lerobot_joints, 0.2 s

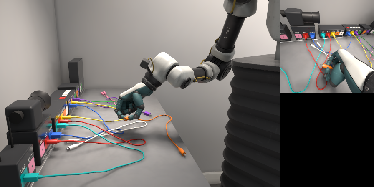R joints -24 27 123 -6 -68 94, 350 -359 846, 36 27 -89, 42 -90 -10, 0, tips 15 36 106, 19 55 108, 6 45 62, -10 43 55, -22 42 51. Torso joints 384. Base. Camera 730 225 1132, -58 -77 -26, -80 60 0
{"j1.pos": -24.4, "j2.pos": 26.7, "j3.pos": 123.4, "j4.pos": -5.5, "j5.pos": -67.9, "j6.pos": 94.0, "grip.pos": 0, "thumb_x.pos": 15.3, "thumb_y.pos": 35.6, "thumb_z.pos": 105.7, "index_x.pos": 18.9, "index_y.pos": 55.3, "index_z.pos": 107.7, "middle_x.pos": 6.2, "middle_y.pos": 44.6, "middle_z.pos": 62.3, "ring_x.pos": -10.1, "ring_y.pos": 43.2, "ring_z.pos": 55.5, "little_x.pos": -22.1, "little_y.pos": 41.9, "little_z.pos": 50.7, "t1.pos": 384.1, "forward.pos": 0.0, "left.pos": 0.0, "turn_left.pos": 0.0}

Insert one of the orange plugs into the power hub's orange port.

{"j1.pos": -18.3, "j2.pos": 33.2, "j3.pos": 117.8, "j4.pos": -2.2, "j5.pos": -77.0, "j6.pos": 108.1, "grip.pos": 0, "thumb_x.pos": 22.3, "thumb_y.pos": 66.6, "thumb_z.pos": 80.8, "index_x.pos": 26.0, "index_y.pos": 27.3, "index_z.pos": 81.8, "middle_x.pos": 6.2, "middle_y.pos": 44.6, "middle_z.pos": 62.2, "ring_x.pos": -10.4, "ring_y.pos": 42.6, "ring_z.pos": 55.6, "little_x.pos": -21.5, "little_y.pos": 41.5, "little_z.pos": 50.8, "t1.pos": 384.1, "forward.pos": -0.1, "left.pos": -0.1, "turn_left.pos": 0.0}
